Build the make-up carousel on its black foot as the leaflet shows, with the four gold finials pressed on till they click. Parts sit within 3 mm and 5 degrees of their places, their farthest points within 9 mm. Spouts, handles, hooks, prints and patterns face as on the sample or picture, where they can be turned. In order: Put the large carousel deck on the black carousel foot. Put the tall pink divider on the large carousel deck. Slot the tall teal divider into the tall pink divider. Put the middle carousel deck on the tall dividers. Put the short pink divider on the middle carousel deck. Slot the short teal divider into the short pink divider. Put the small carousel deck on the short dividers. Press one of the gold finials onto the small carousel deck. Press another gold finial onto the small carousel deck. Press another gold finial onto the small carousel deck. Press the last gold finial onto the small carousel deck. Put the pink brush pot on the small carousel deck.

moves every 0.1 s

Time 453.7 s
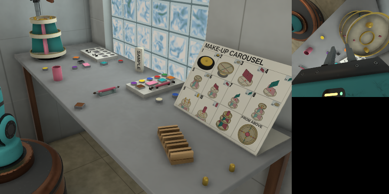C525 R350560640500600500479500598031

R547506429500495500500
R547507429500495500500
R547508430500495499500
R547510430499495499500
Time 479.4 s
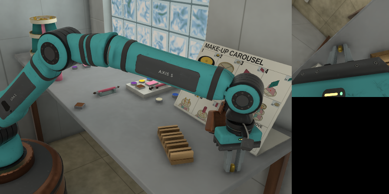C525 R558626400500600500401500486014

hold
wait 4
R498488500
R498477501
R494468505
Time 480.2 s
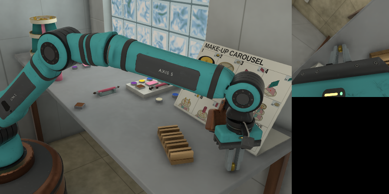C525 R558624400500600500401500486014

R488466513
R476470529
R464473544
R455478557
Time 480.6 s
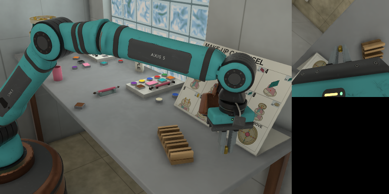C525 R551614408500600500401500486014

R451481563
R449484564
R449484565
R449484565
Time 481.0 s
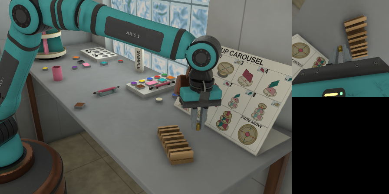C525 R535608429501600499401501486014

R449484566
R449484565
R449484565
R450483565
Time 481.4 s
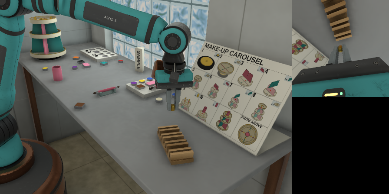C525 R517603451501600499401501486014

R450483565
R450483566
R450484565
R450483566
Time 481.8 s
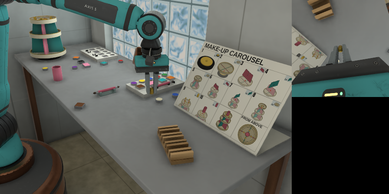C525 R501598473501600499401501486014

R450483565
R450483566
R450483566
R451483566
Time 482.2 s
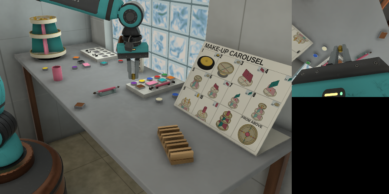C525 R484593495501600499401500486014

R451483566
R451483565
R450483566
R450482566
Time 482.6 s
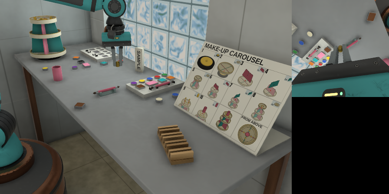C525 R467588517501600499401500486014

R451482566
R451483566
R451483566
R451483567
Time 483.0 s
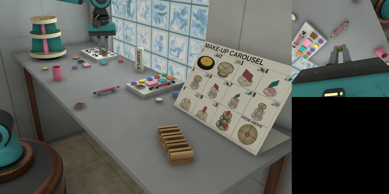C525 R450583539501600499401501486014

R451482567
R451482567
R451483567
R451483567
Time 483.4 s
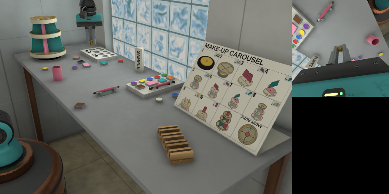C525 R435578558501600499401501486014

R451483567
R451483567
R451484567
R450484567
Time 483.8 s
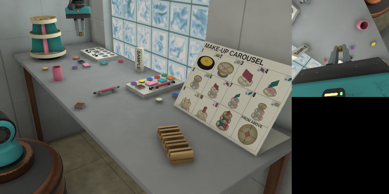C525 R416573583501600499401501486014

R451484567
R450484567
R451485567
R451486568
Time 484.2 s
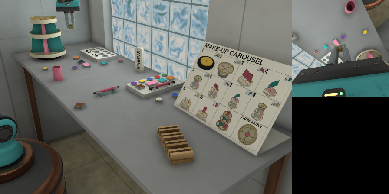C525 R402569603501600499401501486014

R451485568
R450486568
R450486568
R450487568
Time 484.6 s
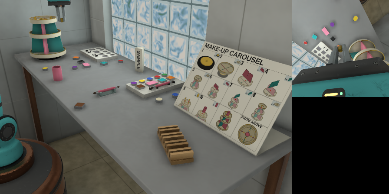C525 R383564628501600499401501486014

R450488568
R450489568
R450490568
R450492568
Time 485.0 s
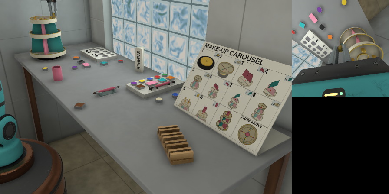C525 R368561647501600499401501486014

R450494568
R452498565
R456502560
R466508546
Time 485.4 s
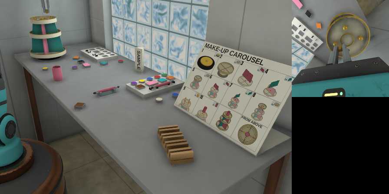C525 R349560672501600499401501486014

R477511532
R488509516
hold
hold
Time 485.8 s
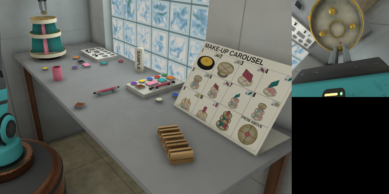C525 R343563680501600500401500486014

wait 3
R501499498
R502499498
hold
hold
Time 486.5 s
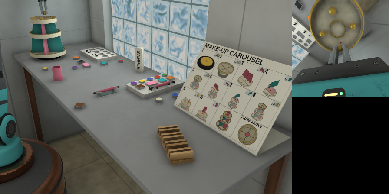C525 R343563680500600500401500486014

hold
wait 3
R500502495
R499506493
R499507493
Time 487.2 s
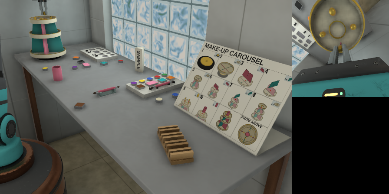C525 R343564679500600500401500486014

R500506496
R500504498
R500504499
R500504499
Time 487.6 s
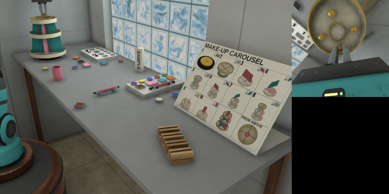C525 R343567678500600500401500486014

R500504498
R501504498
R501503498
hold
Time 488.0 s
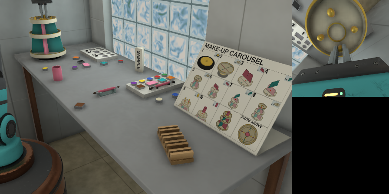C525 R343568678500600500401500486014

hold
R500499499
hold
hold
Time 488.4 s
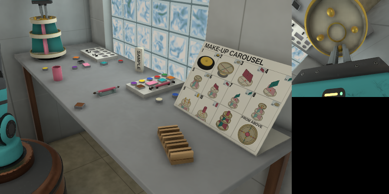C525 R343569678500600500401500486014

hold
R500500498
R500501498
R500503498
R501504499
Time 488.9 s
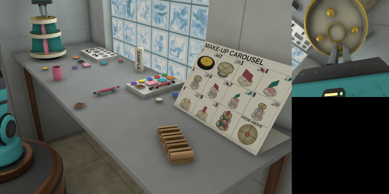C525 R343569678500600500401500486014

R501507499
R501509499
R500511499
R500513498
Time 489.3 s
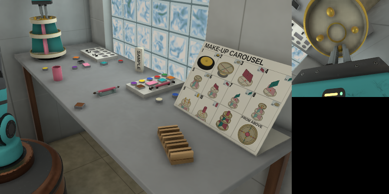C525 R343569678500600501401500486014

hold
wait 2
R501506499
R501500498499500500510
R501499498499500500509
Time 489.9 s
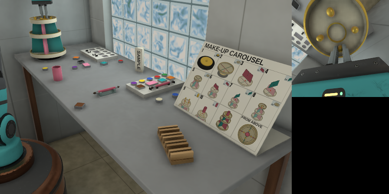C525 R343569679500600500401501486014

hold
R500496497
R500495498
R500488499
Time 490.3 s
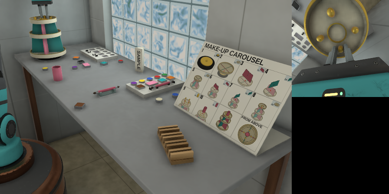C525 R343569678501600500401500486023

R501479497
R504473486500499500500
R509473472
R517480451500497500500
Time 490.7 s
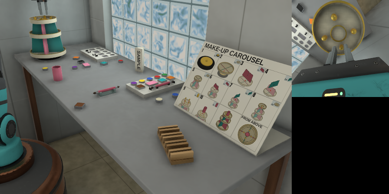C525 R344562675501600500401500485023

R523488434500497500539
R528498423500496500500
R530507420500496500500
R531517421500496500500
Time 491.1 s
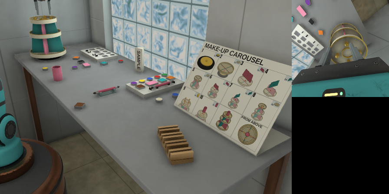C525 R353561652500600500402500481062

R531524423499496500500
R530530424499496500500
R530534426499496500500
R530536427499496500500
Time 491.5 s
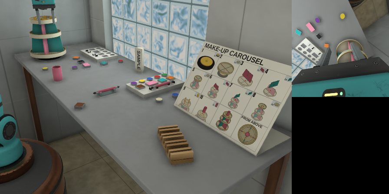C525 R364570627500600499403500477062

R530537427
R529537427500497500500
R529536427500497500500
R529535426500497499500
